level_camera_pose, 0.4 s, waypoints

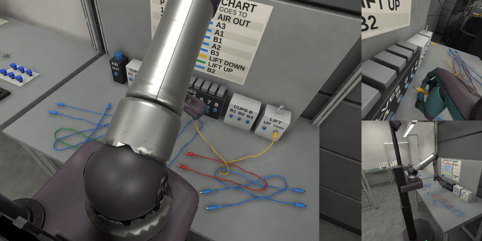R 118 652 610, 16 92 36, 91 0 -42, 1, tips 19 34 106, 19 57 108, 7 45 62, -10 43 56, -22 42 51. Base. Camera 1584, 5 76 65, 100 -7 0
R529663403516592536591500458001t500500500i500500500m500500500r500500500l500500500 B500500500

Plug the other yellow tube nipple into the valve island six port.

R530664404512595530592500461000t501506497i501494497m500500501 B500500501
